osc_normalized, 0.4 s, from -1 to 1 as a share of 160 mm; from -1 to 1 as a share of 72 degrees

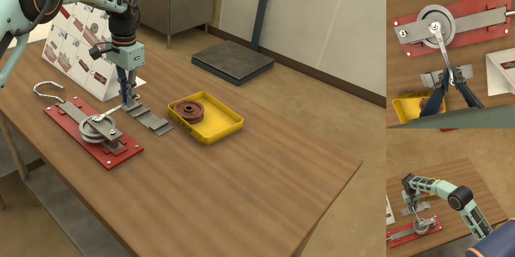R 584 277 79, 0 1 -100, -5 100 1, 12. Base. Camera 129 -385 619, 58 51 -63, 69 -72 6

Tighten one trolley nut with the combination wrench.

[-0.024, -0.198, 0.002, -0.004, -0.001, -0.224, 1.00, 0.000, 0.000, 0.000]
